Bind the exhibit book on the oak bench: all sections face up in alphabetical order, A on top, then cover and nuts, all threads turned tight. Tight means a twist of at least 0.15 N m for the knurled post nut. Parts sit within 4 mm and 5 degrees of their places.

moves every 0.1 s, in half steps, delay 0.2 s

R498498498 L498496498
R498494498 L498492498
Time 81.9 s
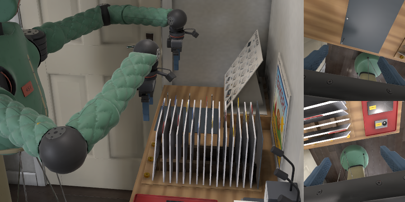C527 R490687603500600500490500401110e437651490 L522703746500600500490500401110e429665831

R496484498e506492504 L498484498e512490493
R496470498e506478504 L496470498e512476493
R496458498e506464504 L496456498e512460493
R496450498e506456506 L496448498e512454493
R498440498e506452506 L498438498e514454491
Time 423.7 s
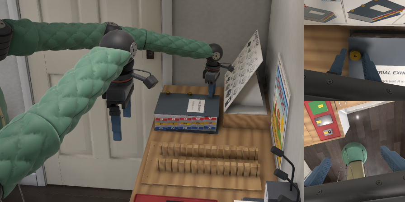C527 R475648509500600500485500401110e416611399 L564746751500600500465500406036e445655720

hold
hold
hold
hold
hold
L498494498500502498500
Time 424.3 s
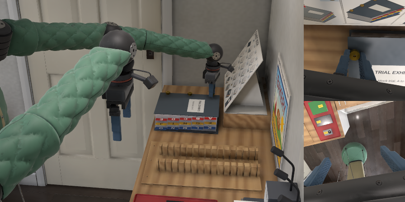C527 R475648509500600500485500401110e416611399 L564746751500600500465500406021e445656720

L498494498500510498500
L496494500500522498500
L494494496500498500500
hold
L496494496
hold
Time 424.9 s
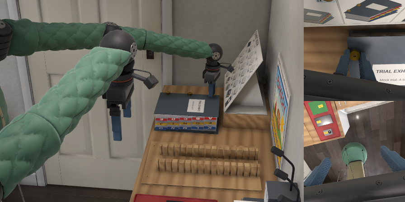C527 R475648509500600500485500401110e416611399 L564746751500600500463500407021e444656720

hold
L498494496500518500500
L498494496502538500500
L500494496502554500500
L498494496500564500500
L496494496500566500500
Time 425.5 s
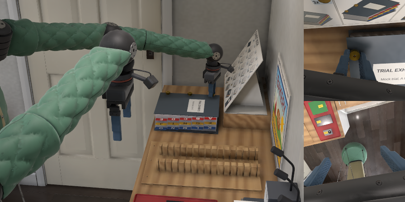C527 R475648509500600500485500401110e416611399 L564746751500600500453500411022e445656720

L494494498500566500500
L496494498500560500500e528508466
L496494496500552500515
L496494496500538500500
L496494496500522500500
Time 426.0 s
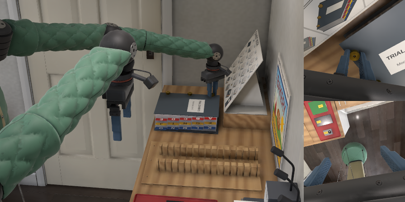C527 R475648509500600500485500401110e416611398 L564746751500600500414500449021e445656720

L494486498
L488476499500500500500
L462468504500488498500
L430466508500478498500e445480557
L395474518500466500500e414472575
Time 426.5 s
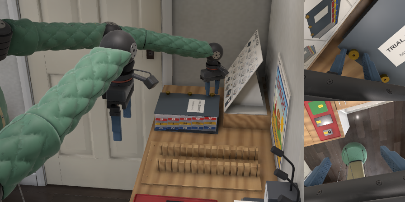C527 R475648509500600500485500401110e416611399 L564744751500600500406500465036e444655721

L373484517498458500500e400472578
L355494520498452500500e386470576
L345496521498448500500e380462571
L355502518498452500500
L371510517498456502500
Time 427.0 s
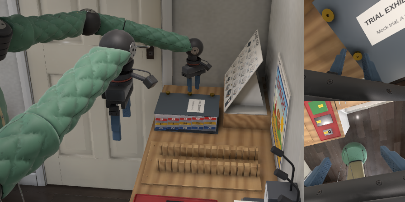C527 R475648509500600500485500401110e416611398 L538740755500600501421501439036e416646743

L412518509498470502500
L450524505500482500500
L480522501
L494514500
L496504498
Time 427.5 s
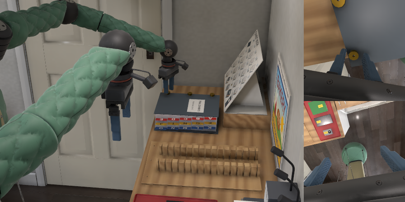C527 R475648509500600500485500401110e416612398 L512744758500600500444500417036e395638754

hold
L496494498
hold
hold
hold
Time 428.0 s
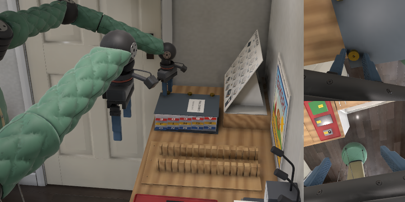C527 R475648509500600500485500401110e416611399 L511746759500600500444500417036e394638754

hold
L502498498
L502498496
hold
hold
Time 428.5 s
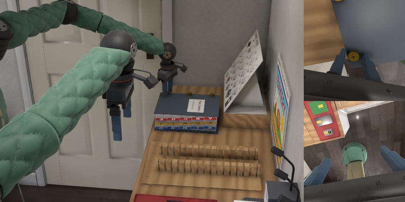C527 R475648509500600500485500401110e416611399 L511747759500600500444500417036e395638754

L498494500500500500464
hold
hold
hold
hold
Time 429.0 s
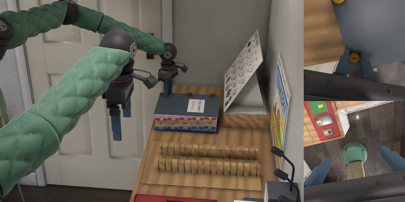C527 R475648509500600500485500401110e416611399 L512747759500600500444500417022e395638754

L496496496500506500500
L496496496500518500500
L498496496500534500500
L498496496500548500500
L498496496500546500500
L496496498500532500500
